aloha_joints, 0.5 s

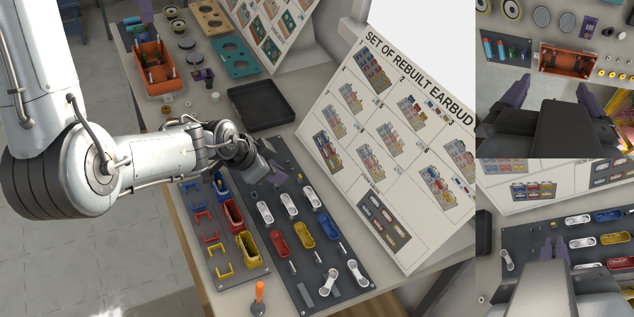R joints -7 39 -51 90 21 -32 48, 383 -260 816, 65 0 -76, 0 -100 0, 10. L joints -33 -1 2 126 11 -93 -13, 240 271 946, 0 0 -100, 0 -100 0, 94. Torso joints 626. Base. Camera 87 -785 1552, 24 61 -75, 93 -36 0
[-0.582, -0.012, 0.033, 2.199, 0.189, -1.618, -0.223, 1.00, -0.119, 0.688, -0.891, 1.576, 0.359, -0.557, 0.841, 0.10, 0.626, 0.000, 0.000, 0.000]

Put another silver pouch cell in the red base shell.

[-0.582, -0.011, 0.033, 2.201, 0.189, -1.619, -0.223, 1.00, -0.308, 0.875, -0.913, 1.815, 0.521, -0.562, 0.826, 0.07, 0.626, 0.000, 0.000, 0.000]
